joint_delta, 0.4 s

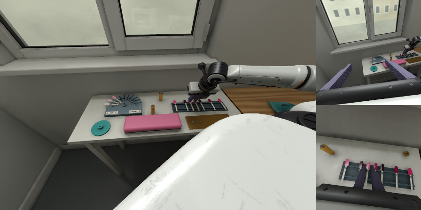R joints 80 105 -89 131 -120 70 69, 359 -503 54, 36 -27 -89, -59 -81 0, 20. L joints 26 53 48 143 -71 94 17, 327 237 367, 70 -64 -33, -67 -74 2, 128. Torso joints 275. Base. Head -40 45. Camera 133 -52 467, 55 -45 -71, -64 -77 0

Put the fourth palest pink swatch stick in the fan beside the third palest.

R494498493498491491506500 B500500500 E501500
